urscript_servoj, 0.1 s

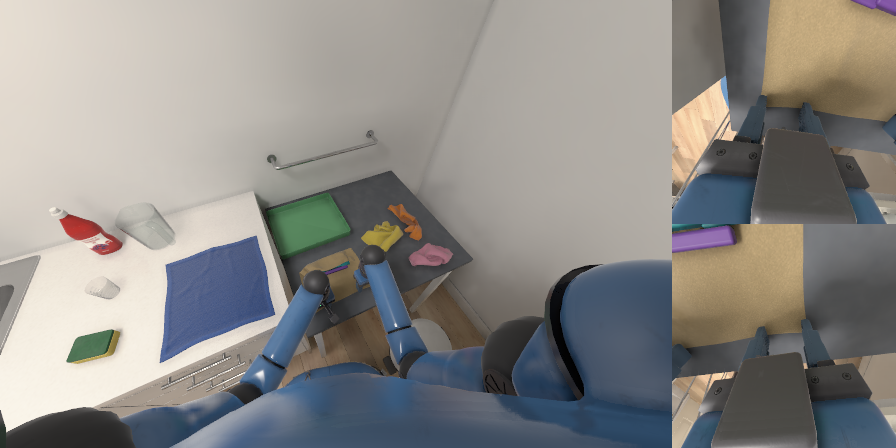R joints -5 -1 98 0 -97 -10, 428 -188 796, -1 0 -100, 26 -97 0, 48. L joints -37 2 95 0 -97 52, 373 -4 795, 0 0 -100, 26 -97 0, 48. Torso joints 717. Base. Head -10 52. Camera 104 -13 1635, 60 -11 -79, -17 -98 0
servoj([-0.0790, -0.0179, 1.7106, 0.0003, -1.6988, -0.1819]) # right
rq_move(125) # right
servoj([-0.6418, 0.0263, 1.6589, 0.0021, -1.6892, 0.9015]) # left
rq_move(125) # left
set_torso([0.717])
set_base([0.000, 0.000, 0.0000])
set_head([-0.1758, 0.9092])

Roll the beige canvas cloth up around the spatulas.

servoj([-0.0788, -0.0174, 1.7029, 0.0004, -1.6916, -0.1821]) # right
servoj([-0.6416, 0.0269, 1.6511, 0.0022, -1.6823, 0.9013]) # left
